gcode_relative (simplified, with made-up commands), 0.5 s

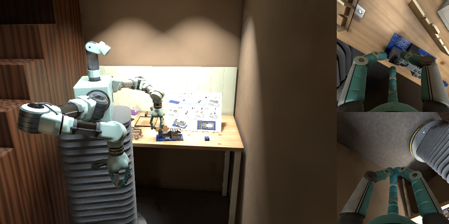R 149 -518 170, 1 -1 -100, 14 99 0, 0, tips 0 -6 146, 7 5 146, -6 5 146. L 387 239 84, 1 0 -100, 59 80 0, 38, tips 0 28 147, 21 -12 145, -25 -15 147. Base. Camera 226 -1427 810, 13 93 -34, 99 -14 -1

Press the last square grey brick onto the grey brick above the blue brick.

T2 G91 G1 X-0.3 Y0.1 Z1.5 A0.0 B0.0 C0.0 S32.7
T2 M100 (thumb) 0.0 -6.1 -1.0
T2 M100 (index) -3.1 0.9 0.7
T2 M100 (middle) 4.7 2.7 -0.7
